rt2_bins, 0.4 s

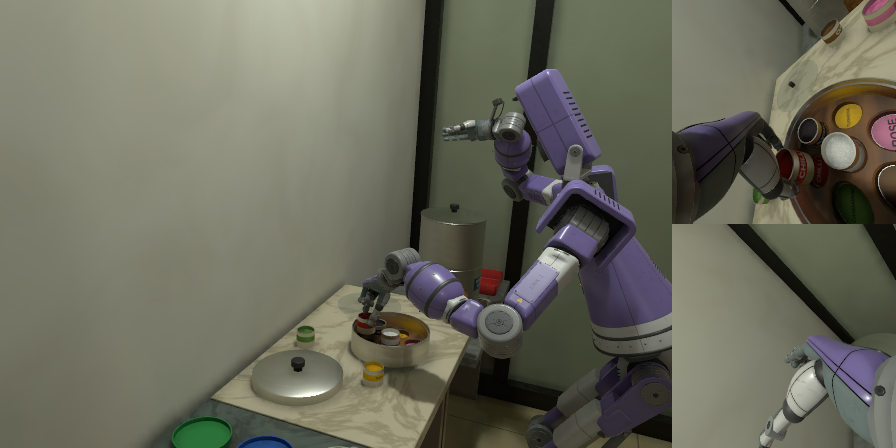R 500 -290 548, 95 25 -17, 23 -97 -12, 96, tips 15 -12 123, 21 106 124, 4 106 125, -13 107 122. L 559 241 92, 29 21 -93, -56 83 1, 29, tips 15 -16 125, 14 -75 125, 6 -45 63, -10 -43 56. Base. Camera 98 1574 744, 37 -89 -27, -92 -39 3

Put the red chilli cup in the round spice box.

0 128 128 128 128 128 128 0 128 128 128 128 128 128 128 128 128 128 128 128 128 128 100 128 128 128 220 128 128 128 128 128 128 128 128 128 128 128 128 128 128 128
